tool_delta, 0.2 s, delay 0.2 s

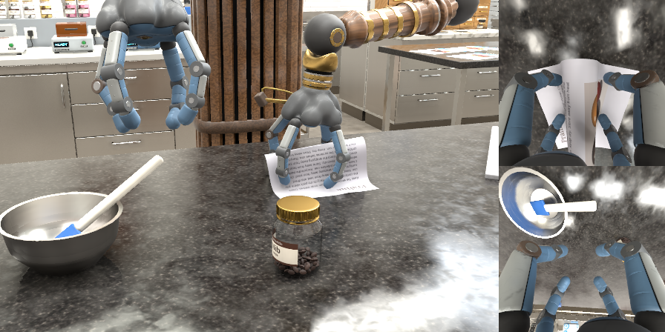R -134 167 720, 9 95 -30, 91 -20 -36, 80, tips 0 -50 179, 50 0 179, 0 49 179, -50 0 179. L 109 367 1060, -13 99 -1, -78 -10 62, 113, tips 0 67 179, 62 0 179, 1 -65 179, -64 0 179. Camera 1291, 0 32 95, 100 1 0

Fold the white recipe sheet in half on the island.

R500500500500500500501t500500500i500500500m500500500r500500500 L495496500499500500478t500492499i485500498m499515498r514499498
